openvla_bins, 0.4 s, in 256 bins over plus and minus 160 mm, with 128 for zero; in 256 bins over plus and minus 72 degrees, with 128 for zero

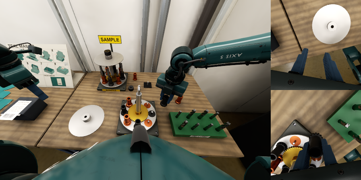R 146 45 438, 0 70 72, 81 42 -40, 26. L -359 15 341, 0 69 72, 85 38 -37, 36. Base. Camera 487, 0 -69 -72

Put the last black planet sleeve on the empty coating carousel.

89 152 132 127 141 141 1 128 128 128 128 128 128 83 128 128 128
